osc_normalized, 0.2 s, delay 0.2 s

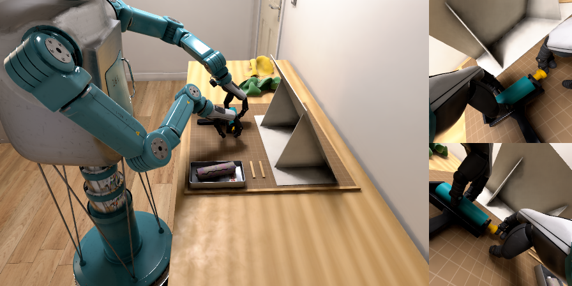R 477 66 38, 21 6 -98, 98 -5 21, 28, tips 15 25 125, 24 68 126, 4 68 126. L 508 185 47, -14 -10 -99, -99 4 13, 28, tips 13 -24 124, 20 -67 125, 3 -68 125. Camera 368 -810 638, 5 81 -59, 100 -6 0

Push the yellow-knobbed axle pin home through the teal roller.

[-0.031, -0.261, 0.107, -0.041, -0.001, -0.006, 0.41, 0.000, 0.000, 0.000, -0.024, -0.005, 0.001, 0.000, 0.000, 0.000, -0.003, -0.173, 0.003, 0.001, -0.002, 0.023, 0.73, -0.002, 0.006, 0.007, 0.001, -0.007, 0.000, 0.000, 0.000, 0.000]
